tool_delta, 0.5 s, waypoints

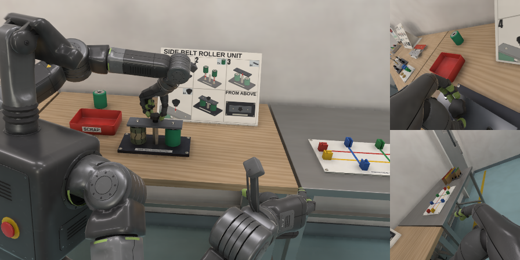R 185 438 520, -2 42 91, 100 2 2, 96, tips 15 -12 123, 23 106 124, 6 106 125, -10 40 66, -21 39 60. L -110 515 1004, 0 100 1, 83 0 -56, 37, tips 13 -20 124, 24 -72 125, 7 -72 125, -10 -42 58, -22 -41 52. Base. Camera 643, 2 49 87, 100 -5 0

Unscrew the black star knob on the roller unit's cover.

R501499500500500500500t500500500i499500500m500500500r500500500l500500500 L500500499500500627501t501500500i500500500m500500500r500501507l500501505 B500500500
